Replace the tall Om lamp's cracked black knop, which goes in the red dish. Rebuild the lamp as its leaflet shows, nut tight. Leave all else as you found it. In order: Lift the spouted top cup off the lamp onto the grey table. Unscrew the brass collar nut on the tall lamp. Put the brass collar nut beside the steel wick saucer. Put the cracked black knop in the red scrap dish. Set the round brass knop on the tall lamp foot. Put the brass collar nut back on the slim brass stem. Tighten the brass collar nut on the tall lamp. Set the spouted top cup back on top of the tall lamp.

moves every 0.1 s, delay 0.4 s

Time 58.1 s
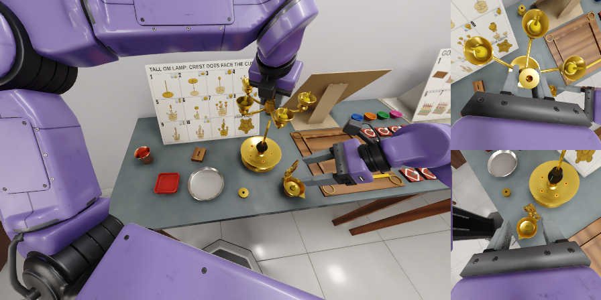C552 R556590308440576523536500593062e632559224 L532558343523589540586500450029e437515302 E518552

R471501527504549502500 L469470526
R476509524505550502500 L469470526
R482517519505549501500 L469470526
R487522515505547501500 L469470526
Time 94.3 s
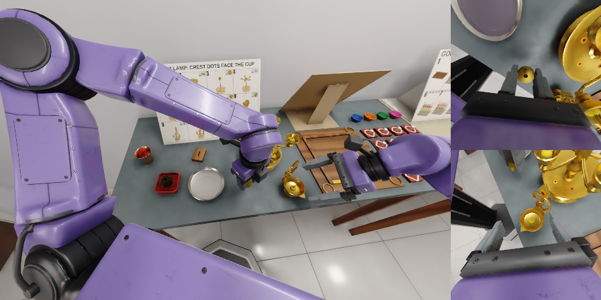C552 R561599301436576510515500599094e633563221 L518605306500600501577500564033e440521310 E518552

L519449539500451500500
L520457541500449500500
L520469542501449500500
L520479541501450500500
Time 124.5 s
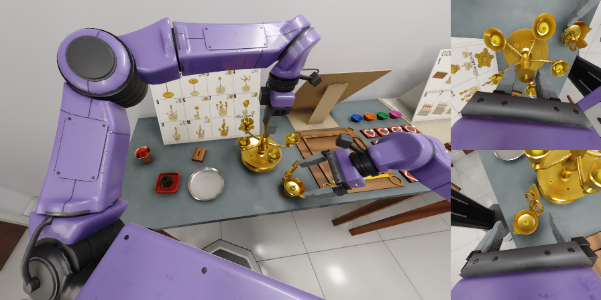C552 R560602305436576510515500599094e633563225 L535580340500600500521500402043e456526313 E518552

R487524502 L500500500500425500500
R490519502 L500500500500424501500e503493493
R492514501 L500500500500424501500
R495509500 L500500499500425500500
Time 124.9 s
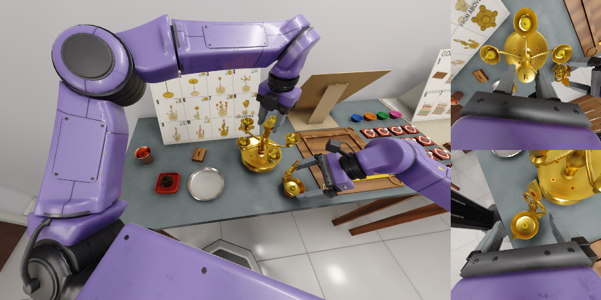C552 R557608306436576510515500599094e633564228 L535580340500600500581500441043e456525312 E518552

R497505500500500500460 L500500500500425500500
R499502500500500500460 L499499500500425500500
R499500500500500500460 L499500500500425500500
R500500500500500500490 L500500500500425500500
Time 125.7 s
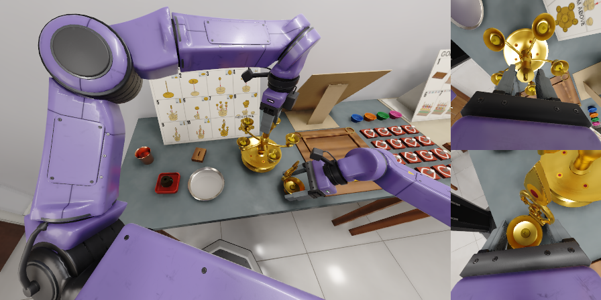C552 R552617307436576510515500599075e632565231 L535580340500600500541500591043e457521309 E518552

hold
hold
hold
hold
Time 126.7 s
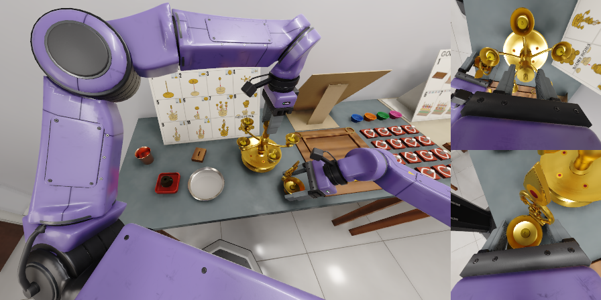C552 R552617307436576510515500599075e632565231 L535580340500600500486500599043e458520307 E518552

R511465510500505500500 L499500500500545500500
R513465513500507500500 L499500500500563500500
R515465516500508500500 L499501500500571500500e499504504
R515466517500508500500 L500501501500574500500
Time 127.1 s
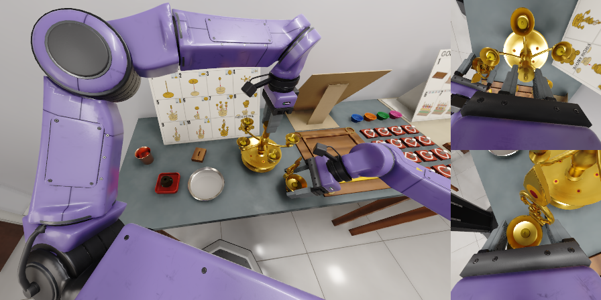C552 R553611307436576510516500599075e632563231 L535580340500600500486500599033e458520307 E518552

R516466518500508500500 L500501501500575500500
R517466518500509500500 L500501501500575500500
R517467518500509500500 L500501501500575500500
R517467518500509500500 L500501501500575500500
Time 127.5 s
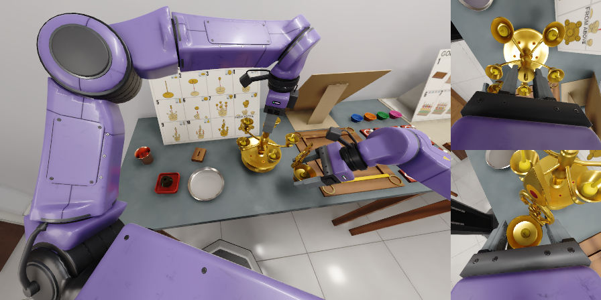C552 R556600311437576515523500597075e632561230 L535580340500600500543500590033e457522309 E518552

R517467518501509500500 L500501501500575500500
R517466518501509500500 L500501501500575500500
R517466517500509500500 L500501501500575500500
R517466517500509500500 L500501501500575500500
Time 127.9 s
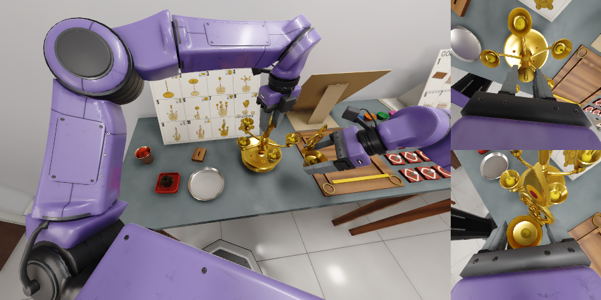C552 R562589317439576520532500595075e632558231 L535580340500600500596500529033e456523311 E518552

R517467517500508500500 L500501501500575500500
R516469517500508500500 L501501501500575500500
R515471515500507500500 L501501501500575500500
R512476513501506500500 L501501501500576500500
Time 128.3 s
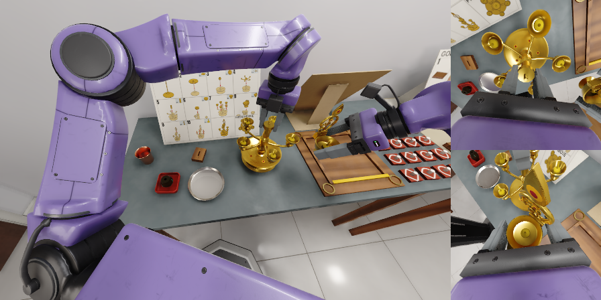C552 R567579322441576527541500591075e631554232 L535580340500600500586500449033e456525312 E518552

R509482509501505500500 L501501501500576500500e500501501
R505489506e499499504 L501501500500575500500
L501501500500575500500
L501501500500575500500
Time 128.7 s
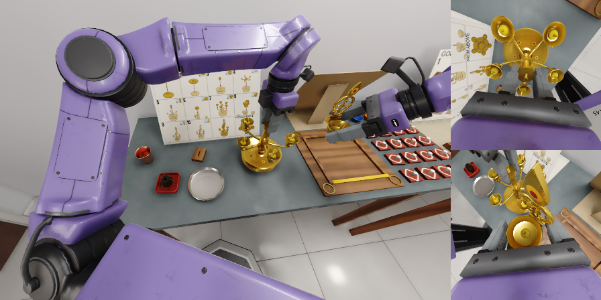C552 R573569328444577531549500587075e629550234 L535580340500600500520500402033e455526313 E518552

R501499500 L501501500500576500500
L501501500500576500500
L500501500500572500500
L500501500500553500500
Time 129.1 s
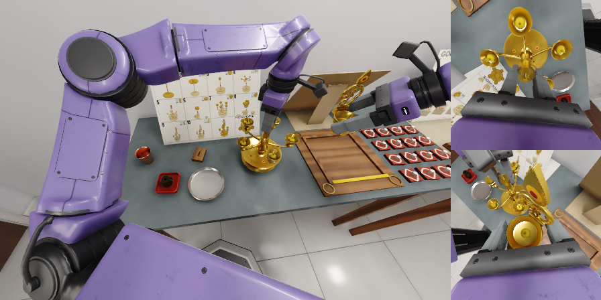C552 R575564330445576534553500585075e629550235 L535580340500600500441500419033e455527314 E518552

L500500500500532500500
L500500499
L500500499
hold
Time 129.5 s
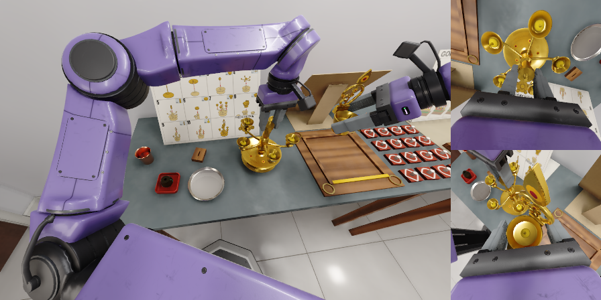C552 R575564330445576535553500585075e629550235 L535580340500600500401500488033e455528315 E518552

hold
hold
hold
L500500499500500500527
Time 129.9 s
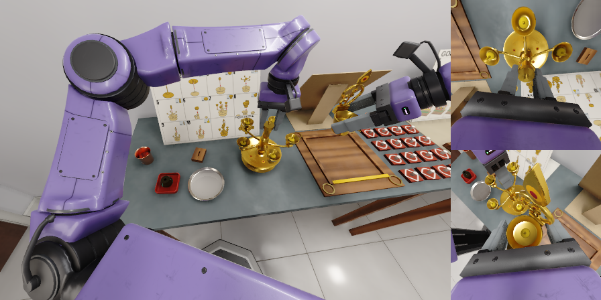C552 R575564330445576534553500585075e629550235 L535580340500600500401500515033e455528315 E518552

hold
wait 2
R498499500 L499498500
R493499502 L499490500
R485499504 L498481499500500500534
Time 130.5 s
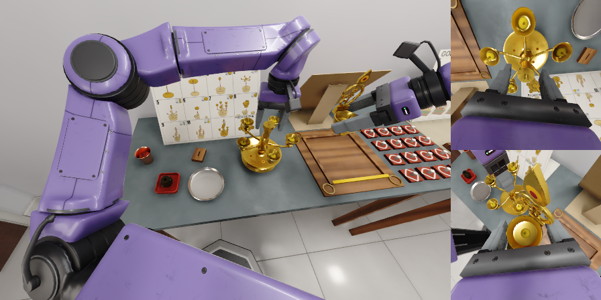C552 R575564330445576534553500585075e628550235 L535580340500600500401500515060e455528315 E518552

R475500507 L491471496
R467500509 L480467492
R462500510 L463478485
R459499511 L448493480
R458499511 L438506476
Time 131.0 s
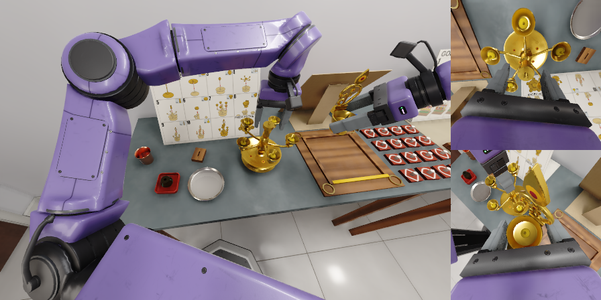C552 R573564331445576534553500585075e628549236 L535578340500600500401500515080e455527314 E518552

R458499512500500500500 L434511474
R459500512 L433514473
R460500512 L434514473
R460500511 L434515473
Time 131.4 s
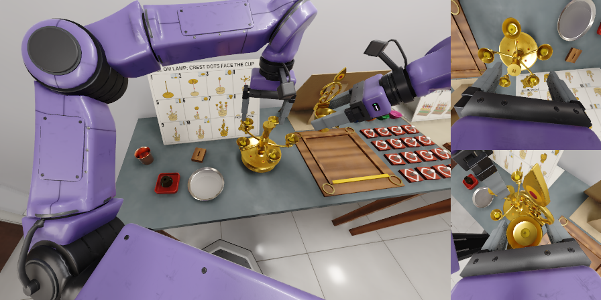C552 R562565334445576534553500585075e625547242 L525570336500600500401500515094e445523312 E518552

R460500511 L435515473
R461499511 L441513475
R464499510 L450511479
R471499508 L464508484
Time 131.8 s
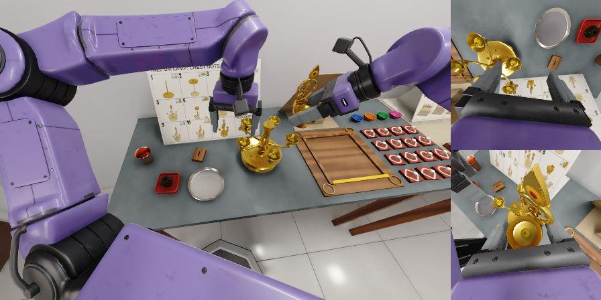C552 R549565338445577534553500585075e621544250 L505574328501600501401501515094e422525309 E518552

R479500506 L476506489
R488499503 L487503494
L494502497
hold
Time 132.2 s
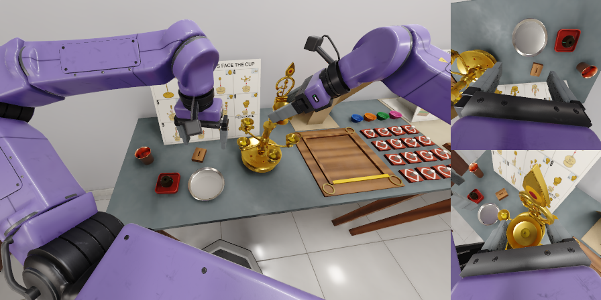C552 R537565342445577534553500585075e615542257 L485578320501600501401501515094e403532303 E518552

hold
hold
hold
hold
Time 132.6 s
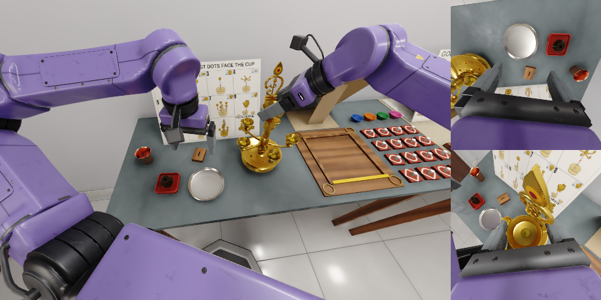C552 R531566344445576534553500585075e612541260 L479580318500600500401500515094e398535300 E518552

R500502499
R501504498
R501506498
R501506499
R500506499
R500505499
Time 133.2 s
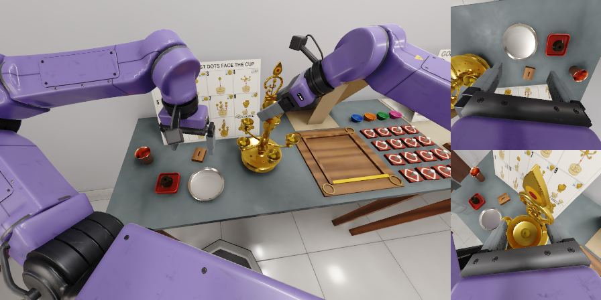C552 R531566343445576534553500585075e612541261 L479580318500600500401500515094e398535300 E518552

R500503499
hold
R500500499
hold
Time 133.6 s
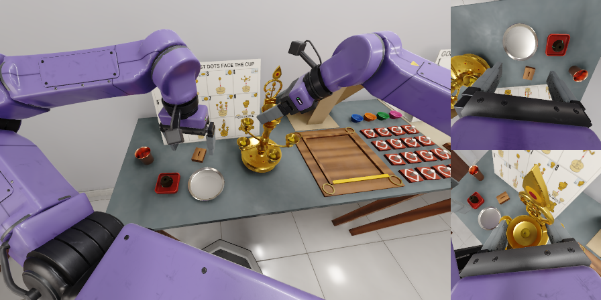C552 R531568343445576534553500585075e613541260 L479580318500600500401500515094e398535300 E518552

hold
R500502499
R500504499
R500505499
R500505499
R500503499
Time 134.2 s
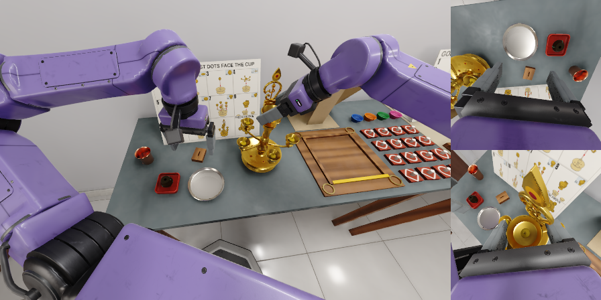C552 R531569343445576534553500585075e613542260 L479580318500600500401500515094e398535300 E518552

hold
hold
hold
R500500499500500500519
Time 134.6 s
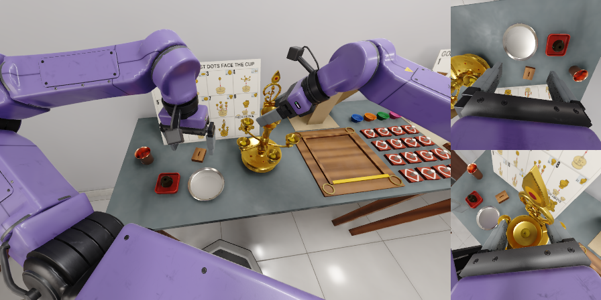C552 R531571343445576534553500585075e614543260 L479580318500600500401500515094e397535300 E518552

hold
hold
hold
R503497499
R507490496
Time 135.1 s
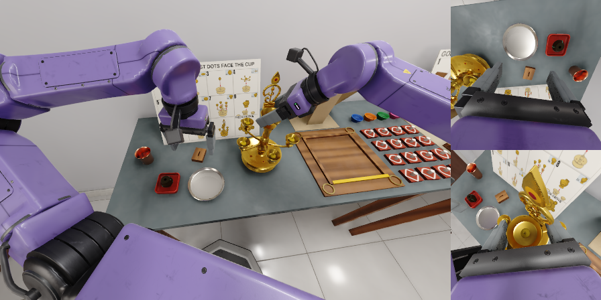C552 R531571343445576534553500585077e614543260 L479580318500600500401500515094e398535300 E518552

R516481490
R527472483501500502500
R537470475503500506500
R545473469506500510500
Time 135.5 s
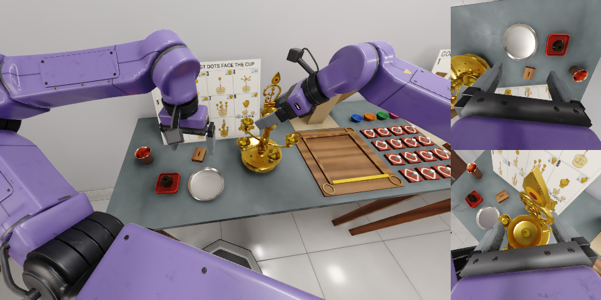C552 R531571343445576534553500585094e614543260 L479580318500600500401500515094e398535300 E518552

R547480467507500512500
R544486469507500512500
R535490475506499510500
R525494482505499507500
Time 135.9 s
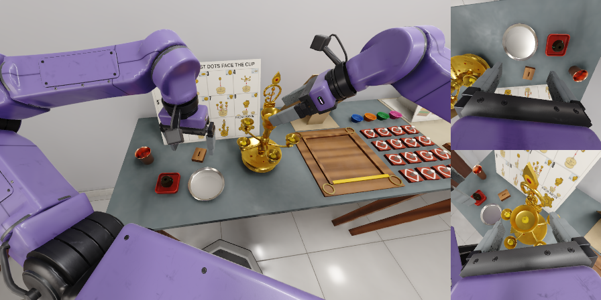C552 R540562337443574536553500585094e618543254 L479580318500600500401500515094e398535300 E518552

R515497489503499505500
hold
R503499498500500501500
hold
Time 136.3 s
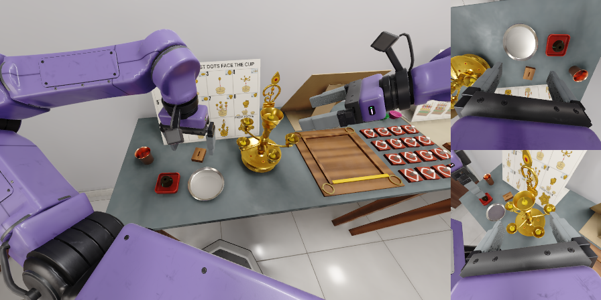C552 R553558328434563542553500585094e628550238 L479580318500600500401500515094e397535301 E518552

hold
hold
hold
hold
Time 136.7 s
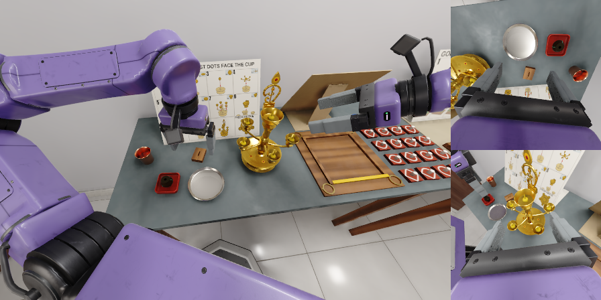C552 R556557326432560542553500585094e630553233 L479580318500600500401500515094e397535300 E518552

hold
hold
hold
hold
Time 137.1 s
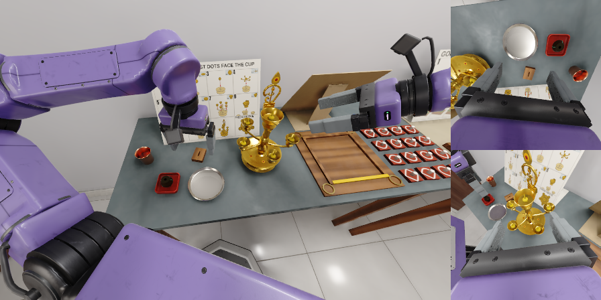C552 R556557326432560542553500585094e630553233 L479580318500600500401500515094e398535300 E518552

hold
hold
hold
hold
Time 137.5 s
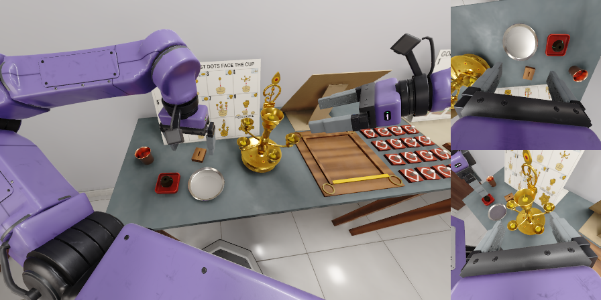C552 R556557326432560542553500585094e630553233 L479580318500600500401500515094e398535300 E518552

done
